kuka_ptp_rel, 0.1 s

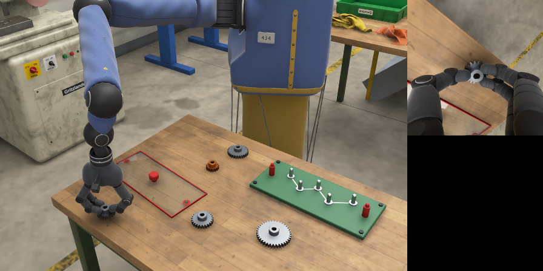R joints 110 42 -125 77 -74 14 -149, 899 -482 906, 3 -8 -100, 4 -100 8, 17, tips 0 -20 157, 15 19 160, -15 20 160. Torso joints 640. Base. Camera 1773 -28 1754, -83 -15 -54, -15 99 -4

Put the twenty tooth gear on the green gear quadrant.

PTP_REL {A1 0.66, A2 -0.21, A3 0.42, A4 0.88, A5 -0.68, A6 0.21, A7 0.37}
GRIP(1.8)
